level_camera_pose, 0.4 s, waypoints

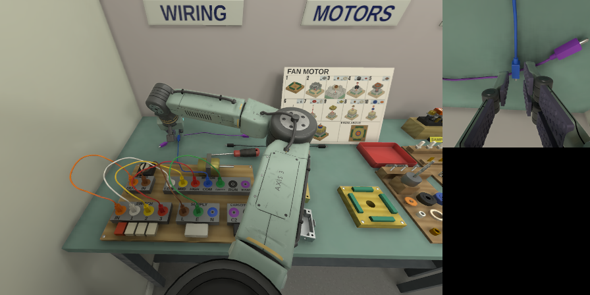R -185 465 575, -5 89 46, -99 0 -10, 19. Base. Camera 504, 0 69 73, 100 0 0
R454616394495589546401500490019 B500500500

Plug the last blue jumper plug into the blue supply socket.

R454620394
